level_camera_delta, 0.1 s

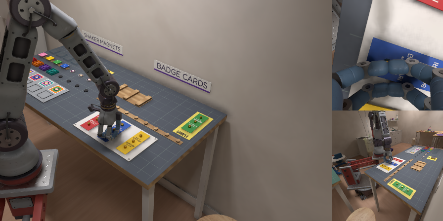R -190 842 980, -1 100 1, 31 -1 95, 0, tips 18 -5 126, 18 7 127, -18 5 130, -18 -5 130. Base. Camera 1657, 3 58 81, 100 -5 0

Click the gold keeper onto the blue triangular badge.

R500511500499500499501t500519487i500469475m500468468r500532468 B500500500
